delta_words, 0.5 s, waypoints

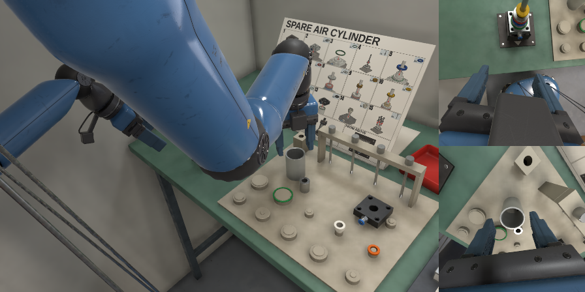R 97 531 642, 0 100 0, 99 0 12, 61. L -237 476 679, 45 86 22, 45 0 -89, 80. Base. Camera 1431, -10 61 78, 99 15 0

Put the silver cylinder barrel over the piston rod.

R right 1 down 42 tipleft 1 L right 0 B500500500
